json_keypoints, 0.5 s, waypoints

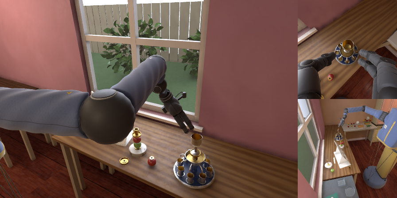R 721 -767 346, 35 -36 -86, -70 -71 1, 67, tips 0 -45 176, 15 44 178, -15 44 178. Base. Camera -64 -1069 898, 75 49 -44, 53 -85 -4
{"arm": {"points": [679.0, -722.8, 449.6, 752.0, -735.8, 345.7, 690.7, -797.5, 346.7], "thumb": [0.0, -45.5, 176.3], "index": [15.2, 44.0, 177.9], "middle": [-15.2, 44.1, 177.9]}, "base": [0.0, 0.0, 0.000]}

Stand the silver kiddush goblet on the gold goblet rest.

{"arm": {"points": [676.1, -717.5, 455.6, 749.1, -730.5, 351.6, 687.3, -792.6, 352.8], "index": [15.2, 44.7, 177.9], "middle": [-15.2, 44.4, 177.9]}, "base": [-0.1, -0.1, -0.001]}
